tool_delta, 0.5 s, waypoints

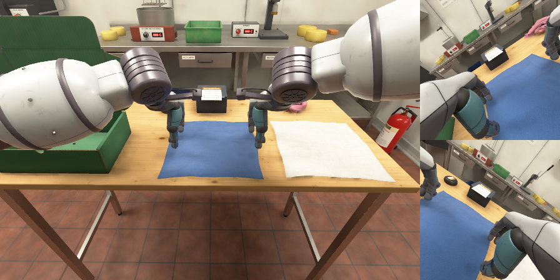R 141 362 504, 0 100 0, 1 0 100, 56, tips 21 20 153, 30 96 155, 6 97 154. L -103 365 510, 0 100 0, -1 0 -100, 56, tips 21 -20 154, 30 -96 155, 6 -97 154. Base. Head 0 37. Camera 413, 0 61 80, 100 0 0

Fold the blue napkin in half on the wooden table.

R515508506500500500499t500500500i500499500m500499500 L501496507500500500501t500500500i500500500m500500500 B500500500
